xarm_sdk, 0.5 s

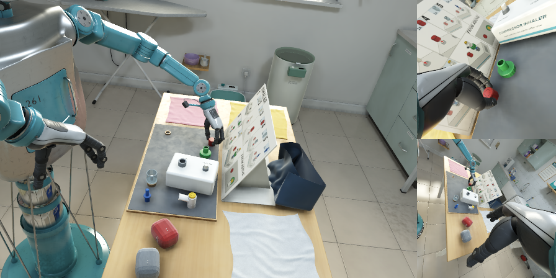R 426 -250 407, 0 0 -100, 44 90 0, 96, tips 15 -12 123, 21 106 124, 4 106 125. L 489 476 37, 0 0 -100, -91 41 0, 24, tips 15 -28 125, 24 -67 126, 6 -67 126. Camera 818 -625 871, -24 77 -59, 92 37 10
right.set_servo_cartesian([426.3, -249.9, 407.1, 179.7, 0.1, 153.8])
right.set_gripper_position(850)
right.move_thumb(15.0, -12.0, 123.1)
right.move_index(21.2, 105.7, 124.2)
right.move_middle(4.1, 106.3, 125.3)
left.set_servo_cartesian([488.6, 476.4, 37.1, 179.9, 0.1, -114.1])
left.set_gripper_position(212)
left.move_thumb(15.2, -28.1, 124.7)
left.move_index(24.0, -66.9, 125.6)
left.move_middle(6.2, -67.1, 125.6)

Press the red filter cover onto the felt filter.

right.move_index(21.2, 105.6, 124.3)
left.set_servo_cartesian([488.5, 476.3, 48.0, 179.9, 0.1, -114.1])
left.set_gripper_position(62)
left.move_thumb(16.3, -43.7, 120.4)
left.move_index(23.0, -61.3, 123.1)
left.move_middle(6.4, -58.0, 122.5)
